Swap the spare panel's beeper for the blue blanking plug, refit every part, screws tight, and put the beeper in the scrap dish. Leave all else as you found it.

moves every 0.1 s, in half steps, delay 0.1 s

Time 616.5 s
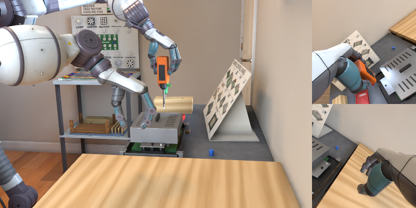C514 R483573498507600500598493484036t522529654i534586655m509585654e368517420 L509552603500600500404500528036t522472653i533416655m509416654e436467711

R528512607t500499500m501500500e588532551 L523494577498542501500e446514557
R527516606t500505498i500495499m500496499e588532557 L522494576500542500500e452514549
R527512606t500501500i500499500m500499500e586530561 L524492574500542500500e457514542
R525516604t500505499i500498499m500498499e583532566 L522494576498542501500e464520535
R527512606t500508498i500497499m500497499e579530569 L525494576498540501500e471524530
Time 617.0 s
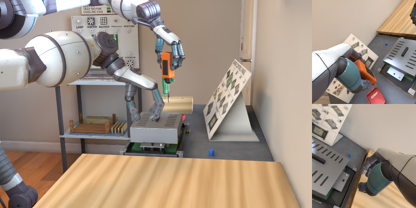C514 R491576525506600499598494483028t522534653i534581654m509582654e390526434 L515551623500600500421500561036t522472653i533416655m509416654e424470724

R527512606t500499500i500501500m500501500e578526573 L525492579498540501500e475526524
R527514606e573528577 L523496577498542501500e485528516
R527512603m500502501e570524580 L523494577500542500500e491526511
R526512601e564522579 L524492574500542500500e498522504
R522512594e558518577 L524492574500540500500e506522498
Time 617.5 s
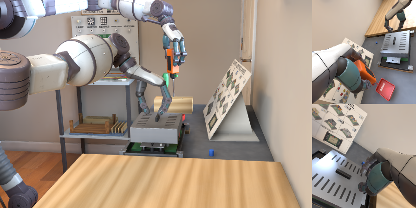C514 R498579552506600499598494483029t522533653i534582654m509583654e410533453 L521549642500600500447500585036t522472653i533416655m509416654e418477730

R517508572 L524492574500540500500e510516494
R510504546499498498500 L522492576501542502500e520512486
R504504520 L522494576501542502500e526510481
L524492574501542502500e532510476
L524492574501540502500e538506470
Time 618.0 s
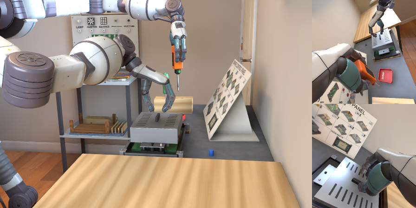C514 R501581566507600498599493484029t522533653i534582654m509583654e419535466 L527548662500600499481501598036t522472653i533416655m509416654e421481728

L524496571501540502500e543504464
L520510564503536500500
L516528552504530502500
L509542532504518502500
L505540512
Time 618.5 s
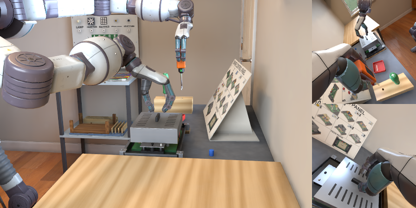C514 R501581565507600499599493484029t522533653i534582654m509583654e419536466 L532551678500600499512501599036t522472653i533416655m509416654e430484721

L500524500
hold
L497498500
R500500500
hold
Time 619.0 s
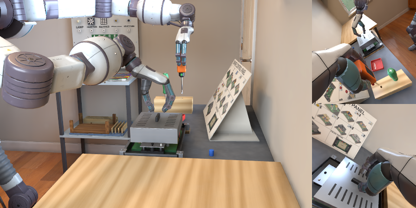C514 R501581565507600499599493484029t522533653i534582654m509583654e419535466 L532555679500600500513500599036t522472653i533416655m509416654e431486720

hold
L503508503501502502500
L504518505501502504500
L503528503501502504500
L503532500e511510491
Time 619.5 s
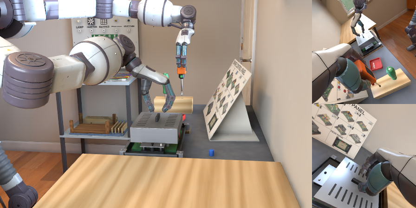C514 R501581565507600499599493484029t522533653i534582654m509583654e419536466 L532558679498600500514500599036t522472653i533416655m509416654e433488718

L503544500e511510491
L500554500e508516494
L498556501e506522495
L498552501e506522495
L500540500
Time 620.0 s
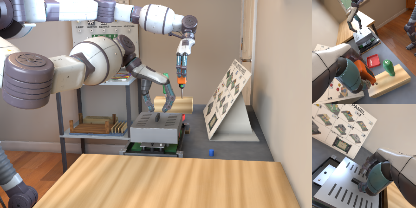C514 R501581565507600499599493484029t522533653i534582654m509583654e419536466 L533571679498600500514500599036t522472653i533416655m509416654e435492716

L499528498
L499514498
hold
hold
hold
R494516500500502500500 L500498500t502475494i499513497m500512496
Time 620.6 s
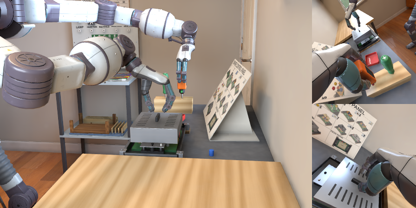C514 R501581565507600499599493484029t522533653i534582654m509583654e419536466 L533576679498600501514500599036t522472653i533416655m509416654e435495715

R490530501 Lt501491499i500505499m500504499
R490540501 L500488500t500501500i500499500m499500500
R497534500 L500472500m500499500
R499522498 L500446500m500499500
L498428501t500500499i500499500m500499500e494468508
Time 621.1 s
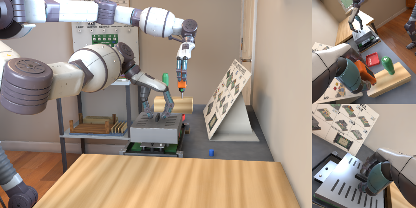C514 R500588565507600499598493483029t521533653i534582654m509583654e418539466 L533573679498600501514500599040t522475653i533415655m509415655e435494716

L498418501t500502500i500497500m500497500e494462508
L500422500t500505500i500492500m500492500e494466505
L500440500t500508500i500489499m500490499
Rt499499501 L503462500t500509500i500489500m500489500
Rt499499501 L500486500t500505500
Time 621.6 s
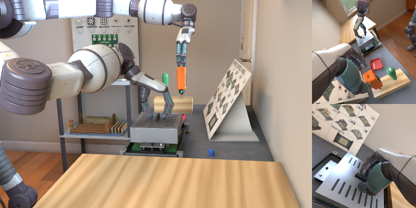C514 R500588565507600499598493483028t522534653i534582654m509583654e417540466 L532555679498600501514500599055t521481653i533406655m509406654e433486718

Rt499498501
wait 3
Rt499497501
Rt499502500i500497500m500497500
Rt500504500i500496500m500495500
Rt500505500i500496500
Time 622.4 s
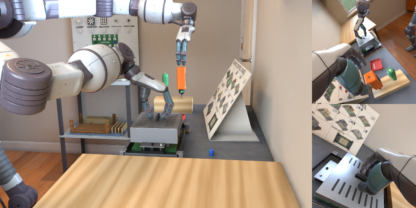C514 R500588565507600499598493483027t522534653i534582654m509582654e418540466 L532554679498600501514500599063t521484653i533401655m509401655e433486718

Rt500505500i500496500m500495500
Rt500505500i500496500m500495500 L503500500
Rt500506500i500496500m500495500
Rt500506500i500495500m501500500
Rt500506500i500495500m500501500
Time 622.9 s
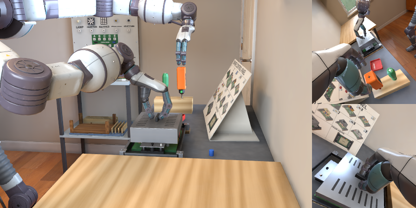C514 R500588565507600499598493483016t522539654i534576655m509575655e417540466 L532554679498600500514500599063t521484653i533401655m509401655e433486718

Rt500507500i500501500
Rt500507500
Rt500507499
Rt500503499i500498500m500499500
Rt501513495i499492498m500494497
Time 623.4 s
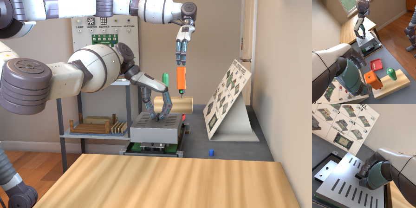C514 R500588565507600499598493483009t522547654i534576655m509576655e417540466 L532554679498600500514500599063t521484653i533401655m509401655e433486717

Rt502524490i498486496m499488495
Rt504532486i497483494m499485493
hold
R502502499
R502496499
R502490499
R501480502
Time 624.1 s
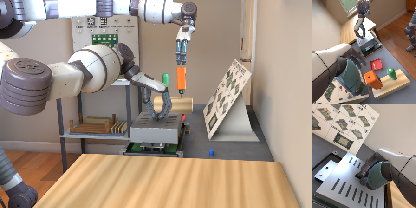C514 R500588565507600499598493483004t522549653i534573655m509574654e417540466 L533554679498600500514500599063t521484653i533401655m509401655e433486718

R500474500
R500474500
R499480498
R500488500
R500494500e504492499
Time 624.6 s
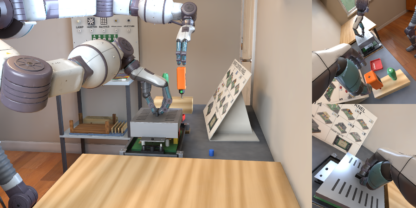C514 R500583565507600499598493483004t522549653i533573655m509574654e418538466 L533553679498600500514500599063t521484653i533401655m509401655e433486718

Re506492500
hold
hold
Li500498500m500501499
Lt500507501i498491501m499513494
Lt500517501i494483501m498532477
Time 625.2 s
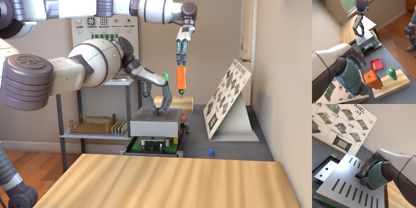C514 R500582565507600499598493483004t522549653i533573655m509574654e419537466 L533554679498600500514500599063t521484653i533400655m509401655e433486718

Lt500525500i491476499m499540455
Lt500520498i492480497m501530449
Lt500514498i493487497m502514463
Lm501504483
Li498497499m500501494
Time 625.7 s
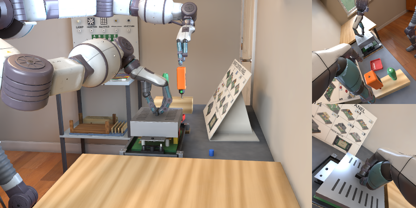C514 R500582565507600499598493483004t522549653i533573655m509574654e419537466 L533554679498600500514500599081t521510653i523374654m508445599e433486718

Lm500500497
hold
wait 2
R500482500 L499484498t500492501i500503501
R500462500 L498468491500498500500t500489502i500506502
R499434498 L491466471499488498500t500487501i500509502
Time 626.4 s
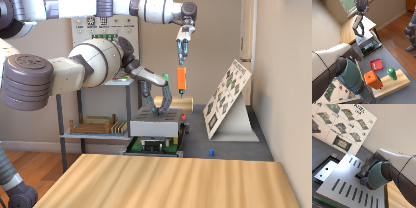C514 R500582565507600499598493483004t522549653i533573655m509574654e419537466 L533553679498600501514500599084t521512652i521371653m509445593e433486718

R495422491e511462491 L483480446499478498500t500488500i500511501e471482527
R486428465500502500500i497483493e495460470 L476498426499468498500t500490500i500511500e463486534
R476446434500506500500e473468447 L473510413499462498500t500490500i500510500e462492535
R465472406500506500500e449482428 L472522405497460497500t500491499i500510500e463500534
R462486393500506500500e434486419 L473520403496460495500t501490494i500510497e468498527
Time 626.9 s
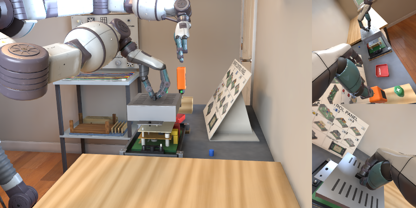C514 R497566559507600499598493482004t521549653i533573654m509574654e418529460 L529549666498600500493500600057t521494653i521387655m509445593e427482724

R460494387498508501500e425486417 L473520403496460495500t501489486i500510492e474496522
R459492390500508500500e420482421 L471520404496460495500t502489482i501509487e480492514
R458492392501508502500e416480422 L472522405496460495500i503509484e488486508
R458494392500508503500e413478425 L472522405495460497500t501494492i503509488e497482500
R459494390498508501500e411476432 L472522405495460497500t500493497i502509493e506476492
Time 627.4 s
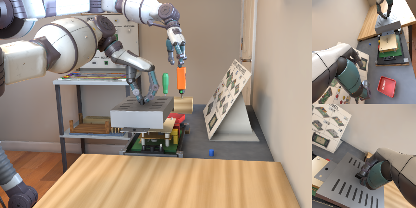C514 R487563531508600499597492476004t521549653i533573654m509574654e398525439 L523554641501600499459502591032t524477636i523404642m509445593e422480728

R462492393500508500500e409472436 L474520407497460497500t500490499i501510498
R463494398501508502500e408470441 L475520411497462497500i501510500
R464494402501506502500e409470449 L474518414497464497500i501505500e526500478
R463492400500506500500e406466454 L476518413499464496500t501500500i500504500e529536481
R460494397498508501500e402464455 L476524413499462496500t500501500i500502500e537560476
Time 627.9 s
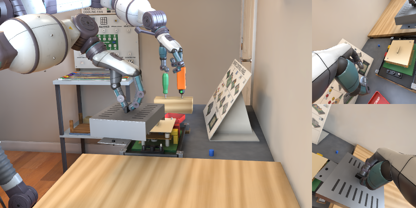C514 R477562504507600499595493469004t521549653i533573654m509574654e375518423 L517559618504600497431504573014t524467634i526418635m509445593e426474723

R459492393500508500500e397458459 L476520407498460494500t500499500
R459494390500508500500e392458463 L475520406498460494500t500497500
R458494386500508500500e393456470 L475520403498460494500t500498499i500503499
R460492387500508500500e396452476 L475520403499460496500t500495498i501506498m500500497
R458494389501508502500 L474524404500458497500t500500499i500500499m500501500
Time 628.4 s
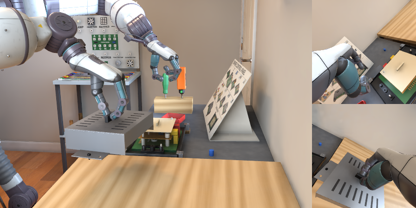C514 R467561477507600498593493463004t521549653i533573654m509574654e348508413 L510564595507600497411508545011t524465634i526421635m509445593e438483712

R458492392500508500500 L475522406499460496500t500499500i500498500m500500501
R458492392500508500500 L477534412499462496500i499496501
R459492390500508500500 L480552420500466497500e557540397
R461490389502508499500 L484570438502474499500e544542410
R459494390502508499500 L489582459502484499500e528546434
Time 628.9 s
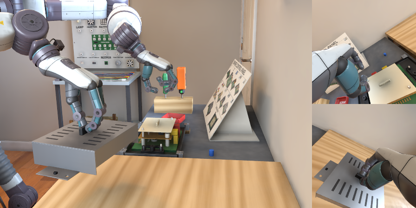C514 R456559449506600498590493457004t521549653i533573654m509574654e324496411 L504572572510600498401510512010t524463633i526420635m509445593e454491688

R458492392500508500500 L494576481502492499500e515544461
R459490396500506500500 L498556494499496498500e506534482
R466490413500506500500 L500534500
R475494437 L498516501
R487496466
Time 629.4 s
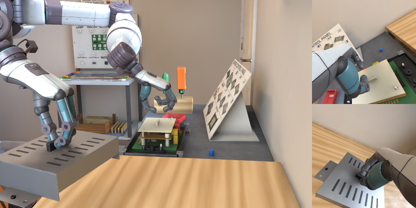C514 R446558422506600498587494452004t521549653i533573654m509574654e307486413 L503588566510599499401510504010t524463633i526420635m509445593e458501678

R496498485499502498500
hold
Rt505529487m499487494
hold
hold
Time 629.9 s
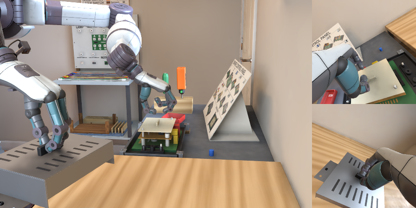C514 R444558417507600498587493450004t521549653i533573654m509574654e305485413 L503589566510599499401510504010t524463633i526420635m509445593e458501678

hold
hold
L498510501
L497522500503500500500
L497538500
L499542498e501520492
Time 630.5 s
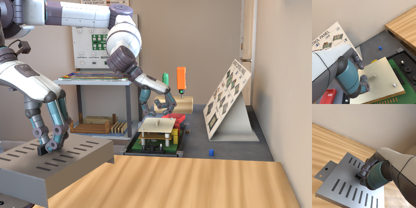C514 R444558418507600498587493450004t522549653i533573654m510574654e305485413 L502592566510599500401510505010t524463633i526420635m509445593e458502678

L498540501e500518494
L500528500e500512494
hold
hold
L498502501
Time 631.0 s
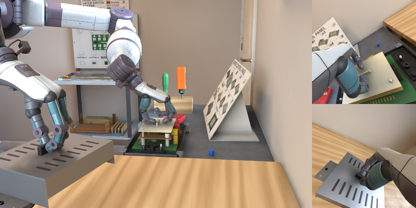C514 R444557417507600498587493450004t522549653i533573654m510574654e305485413 L502599566510599500401510505010t524463633i526420635m509445593e458506676

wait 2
Lt500501501
Lt500496501i500503501
Lt500495501i501505501
Li501505500
Li501506499
Lt500498500i500506500
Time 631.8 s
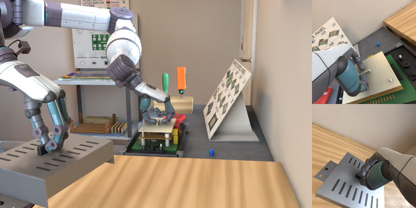C514 R444558417507600498587493450004t522549653i533573654m510574654e305485413 L502599566510599500401510505003t524458633i527424636m509445593e458506676

Li500505500
Lt500503500i501505500
Lt500503500i501505500
Lt500499499i500501499m500500499
Lt500494499i500503498m500500497
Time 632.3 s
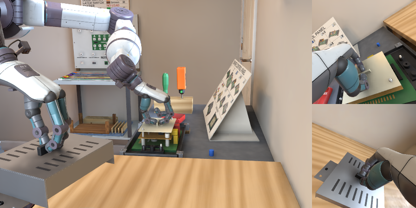C514 R444558417507600498587493450004t522549653i533573654m510574654e305485413 L502599566510599500401510505000t524459633i528432636m509445593e458506676

Lt501491497i501505496m500501496
Lt501491497i501507497m500500496
L503496500t501492497m500500496
L502490499m500500496
L502486499m500500496
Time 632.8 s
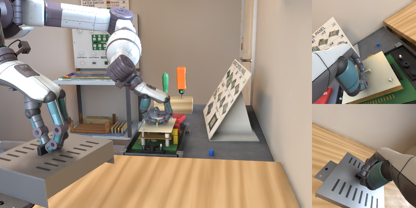C514 R444558417507600498587493450004t522549653i533573654m510574654e305485413 L502599566510599500401510505000t524456633i528434635m509445588e458506676

L502482499m500500496
L501478502m500500496
L501476502
L501482502m500500496
L500490500
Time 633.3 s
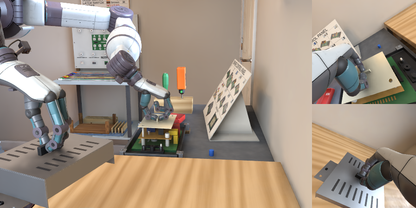C514 R444558417507600498587493450004t522549653i533573654m510574654e305485413 L502595566510599500401510505000t524455633i528434635m509445582e458504677

hold
Lm500499499
hold
L499490498
L499476498e501482502
L499464483e507478489
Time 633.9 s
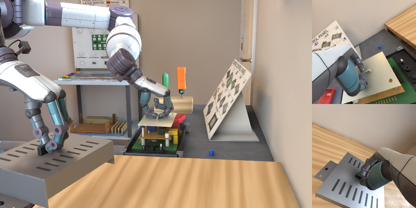C514 R444558417507600498587493450004t522549653i533573654m510574654e305485413 L502593566510599500401510505000t524455633i528434635m509445579e458504677

L495464457e514482464
L489478425e522496434
L487498404e526508410
L485516390e526522394
L485520387499500498500e521524388
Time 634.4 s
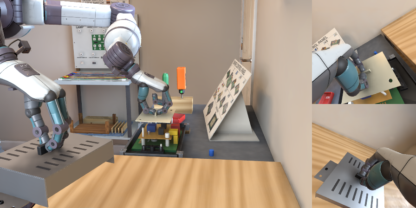C514 R444557418507600498587493450004t522549653i533573654m510574654e305485413 L500587553510599500401510505000t524455633i528434635m509444579e462501665

L485518387e515524388
L484516388500500497500e508524389
L482518389500500497500e504528387
L484518388e496524388
L484522388e492526389
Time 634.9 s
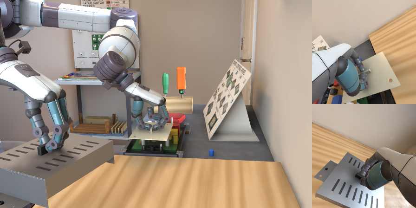C514 R444557418507600498587493450004t522549653i533573654m510574654e305485413 L496592524511599500401511504000t524455633i528434635m509444579e465508637

L485518387497500497500e486524388
L485524392e480528393
L487532401e476532400
L489544425
L493560458499500498500e476562460
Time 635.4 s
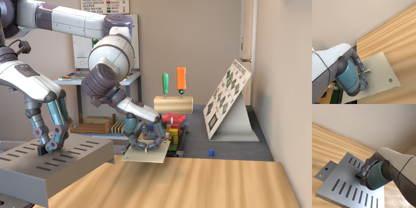C514 R444557417507600498587493450004t522549653i533573654m510574654e305485413 L493598496512599500401512504000t524455633i528434635m509444579e461514609

L500554487e481566490
L501536502
L503516503
hold
L498504501499500498500
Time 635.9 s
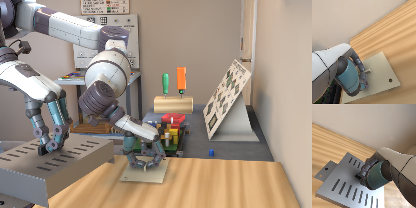C514 R444557418507600498587493450004t522549653i533573654m510574654e305485413 L492608490512599500401512504000t524455633i528434635m509444579e457525603

L498500501
hold
hold
Lt501496498i501503498
Lt499500500i500501500
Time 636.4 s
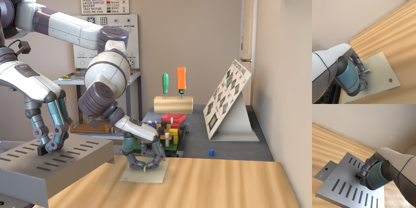C514 R444558417507600498587493450004t522549653i533573654m510574654e305485413 L492609490513599499401513504000t524455633i528434635m509444579e457526604

Lt500501500i500499500
Lt500501500
Lt501501500i500499500
Rt505528488i498482493m498487495 Lt501501500i500499500
Lt500505500i499494499m500500501
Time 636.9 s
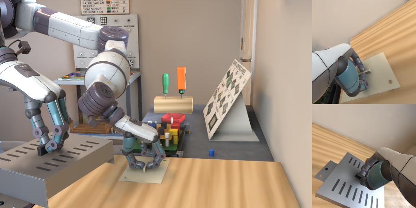C514 R444558417507600498587493450004t522549653i533573654m510574654e305485413 L492609490513599499401513504000t524457633i528432635m509444579e457526604

Lt500510500i498488499m500501506
Lt500510501i498489500m500500507
Ri496484494 Lt500508501i499493501m500500507
L500500500m500500507
Lm500501506
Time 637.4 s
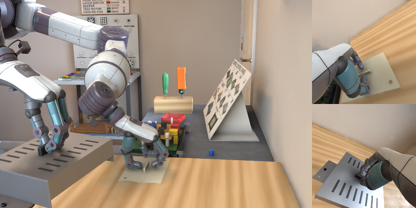C514 R444558418507600498587493450004t522549653i535572654m509574654e305485413 L492609490513599499401513504013t524466633i526420635m509445586e457525604

Lm500501505
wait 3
Lt501501500
hold
hold
Lt500500501
Ri496483493
hold
hold
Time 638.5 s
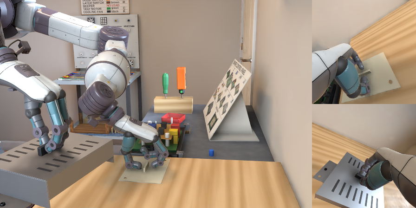C514 R444558418507600498587493450004t522549653i534572655m508574654e305485413 L492609490512599499401512504013t524467633i526420635m509446592e457525604

hold
Lt500500501
hold
L500490500t500499500
L500474500
L503456500
L501450502t500499500
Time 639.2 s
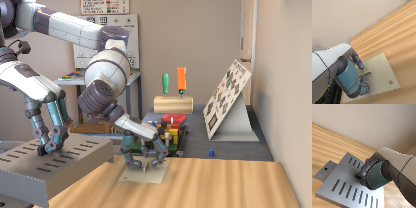C514 R444558417507600498587493450004t522549653i534573654m508574654e305485413 L492606490512599499401512504012t524466634i526420635m509446592e458525604

L498460501t500498500e507476502
hold
L500496500
hold
Lt500499500
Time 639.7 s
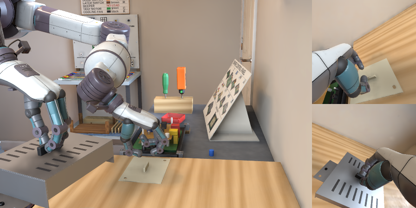C514 R444558418507600498587493450004t522549653i534573654m508574654e305485413 L491599490513599499401513504011t524464634i526420635m509446592e459521605

hold
hold
Lt500503505i499495507
Lt500517515i497480517
Lt501535519i496462518
Lt501542514i497461510
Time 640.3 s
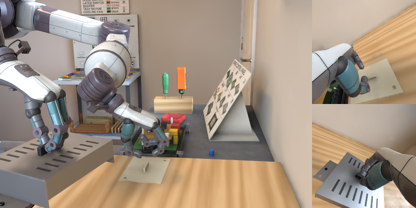C514 R444558417507600498587493450004t522549653i534573654m508574654e305485413 L492599490513599499401513504018t524468639i524413644m509446592e459520605

Lt499532505i499471501
Lt496517499
Lt496507498
hold
hold
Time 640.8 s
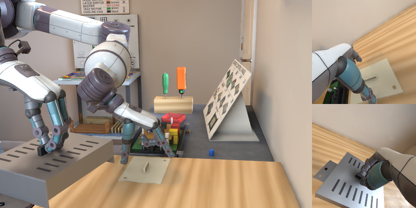C514 R444558417507600498587493450004t522549653i534573654m508574654e305485413 L492599490513599499401513504082t522511653i522372653m509446592e459520605

Rt505528488i497482492 L501482502t500498501i500502501
L502466506500504500500t500494501i500505501
L508458525501514502500t500491501i500508501
L513466544504524502500t500489501i500510501e523464567
L519476560503534503500t500489500i500510500e524462590
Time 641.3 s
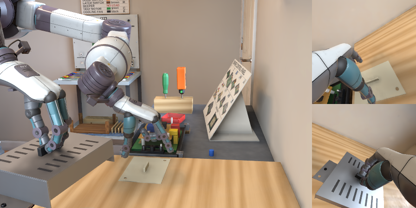C514 R444558417507600498587493450004t521549653i534572654m508574654e305485413 L492594492512599499401513508077t522509653i522378655m509446592e461517609

L522486566503540503500t500493500i500510500e520466604
L525492570501540504500i500511500e514472609
L524494569501540504500t500499498i500511500e510474604
L524494569503542503500t500495500i500511500e504474601
L523496567503542503500t500492500i500511500e501472597
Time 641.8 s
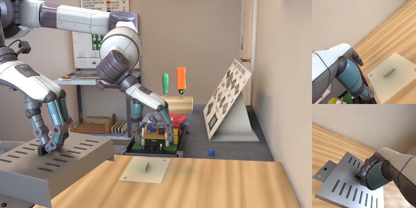C514 R444558418507600498587493450004t521549653i534572654m508574654e305485413 L498589508511599498409511539057t522498653i522394655m509446592e465509633

L524494569501542504500t500490500i500511500e497468592
L523496570501542504500t500489500i500510500e494466586
L524494569501542504500t500489500i500505500
L523494567502540506500t500489500i500504500
L524494569502540506500t500490500
